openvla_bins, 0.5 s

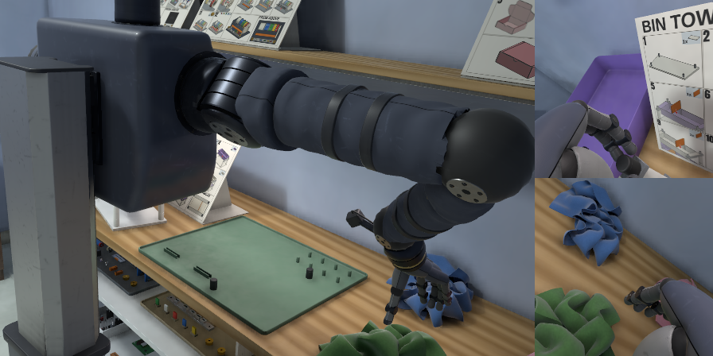R 263 244 929, -8 95 31, 78 -14 61, 96, tips 15 -12 123, 21 106 124, 4 106 125, -13 107 122, -28 104 102. L -450 -153 1703, -3 94 34, 8 34 -94, 18, tips 14 -30 124, 24 -63 125, 6 -64 125, -10 -43 56, -22 -41 51. Base. Camera 653, 8 -95 -31

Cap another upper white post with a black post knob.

128 128 128 128 128 128 255 128 128 128 128 128 128 128 128 128 128 128 128 128 128 128 128 128 128 128 128 128 79 128 130 128 128 126 129 128 127 129 128 129 133 128 129 132 128 128 128
